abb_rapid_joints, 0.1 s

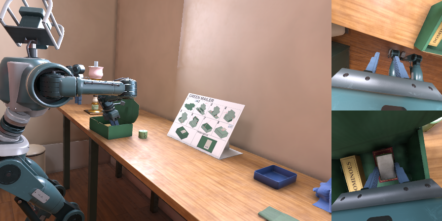R joints 90 16 -105 102 -117 75 -88, 467 -8 817, 38 0 -93, 1 -100 0, 44. L joints 63 69 -50 126 90 -107 54, 353 291 928, 0 0 -100, -1 -100 0, 40. Torso joints 321. Base. Camera -254 -1270 1226, 64 74 -19, 76 -64 8
T_ROB_R: MoveAbsJ [89.7,16.0,-105.4,102.4,-116.6,74.9,-87.5], vmax, fine, tool0;
T_ROB_R: g_MoveTo 43.6;
T_ROB_L: MoveAbsJ [62.6,68.6,-50.4,126.0,90.3,-106.8,53.8], vmax, fine, tool0;
T_ROB_L: g_MoveTo 40.1;
Set_torso [321.1];
Set_base [0.0,0.0,0.0];

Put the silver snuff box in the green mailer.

T_ROB_R: MoveAbsJ [89.5,15.9,-105.6,102.2,-116.8,74.7,-87.5], vmax, fine, tool0;
T_ROB_R: g_MoveTo 39.4;
Set_base [0.0,-0.1,0.0];
